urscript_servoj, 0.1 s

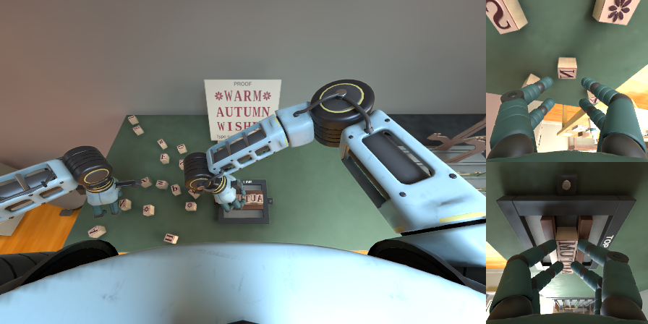R joints 88 -8 -113 98 -89 89 -75, 287 18 47, 1 -39 -92, 100 1 0, 26, tips 19 -21 130, 19 21 131, -19 13 129, -19 -13 129. L joints 94 98 -122 135 57 -91 61, 266 429 62, -12 37 -92, -95 -31 0, 40, tips 19 28 131, 19 -28 131, -19 -27 131, -19 27 131. Torso joints 702. Base. Head 0 60. Camera 119 2 585, 50 0 -87, 0 -100 0
servoj([1.5397, -0.1314, -1.9796, 1.7087, -1.5607, 1.5578, -1.3088]) # right
rq_move(197) # right
set_thumb([0.019, -0.021, 0.130]) # right
set_index([0.019, 0.021, 0.131]) # right
set_middle([-0.019, 0.013, 0.129]) # right
set_ring([-0.019, -0.013, 0.129]) # right
servoj([1.6441, 1.7056, -2.1303, 2.3519, 1.0007, -1.5846, 1.0583]) # left
rq_move(164) # left
set_thumb([0.019, 0.028, 0.131]) # left
set_index([0.019, -0.028, 0.131]) # left
set_middle([-0.019, -0.027, 0.131]) # left
set_ring([-0.019, 0.027, 0.131]) # left
set_torso([0.702])
set_base([0.000, 0.000, 0.0000])
set_head([-0.0009, 1.0498])

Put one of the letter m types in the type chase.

rq_move(230) # right
set_thumb([0.019, -0.015, 0.129]) # right
set_index([0.019, 0.014, 0.128]) # right
set_middle([-0.019, 0.014, 0.129]) # right
set_ring([-0.019, -0.014, 0.129]) # right
servoj([1.6104, 1.6743, -2.1604, 2.3277, 0.9698, -1.5329, 1.0860]) # left
rq_move(165) # left
set_ring([-0.019, 0.028, 0.131]) # left
set_base([0.000, 0.000, -0.0001])
set_head([0.0010, 1.0492])
